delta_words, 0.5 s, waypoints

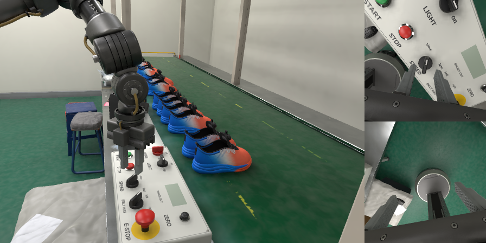R -310 61 62, 0 100 0, -47 0 -88, 110. L -113 349 550, 0 100 0, 88 0 -47, 36. Camera 1236, 2 37 93, 100 -5 0

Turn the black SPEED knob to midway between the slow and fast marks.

R right 0 L down 31
